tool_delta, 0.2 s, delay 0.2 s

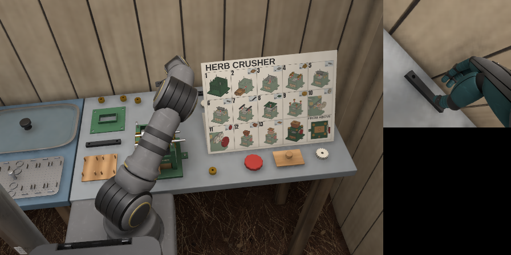R -70 890 1002, 15 98 9, -4 -9 100, 28, tips 13 19 105, 18 60 105, 3 59 105. Base. Camera 956, -4 75 66, 100 5 0

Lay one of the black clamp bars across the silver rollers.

R502505549500500499501t500499499i500500500m500500500 B500500500
